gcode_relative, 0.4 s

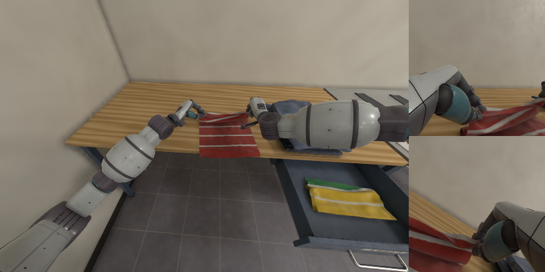R 884 -189 887, 64 1 -77, 77 1 64, 0, tips 18 53 153, 32 63 155, 7 62 153. L 841 73 887, 44 -67 -60, -85 -8 -53, 0, tips 18 -52 154, 29 -63 155, 5 -64 155. Base. Head 5 45. Camera 235 7 1329, 70 6 -71, 9 -100 0

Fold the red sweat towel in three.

T1 G91 G1 X-4.7 Y-0.4 Z-5.4 A0.0 B-1.5 C-0.1 S0.0
T2 G91 G1 X-4.8 Y-0.8 Z-5.4 A0.1 B-1.0 C0.0 S0.0
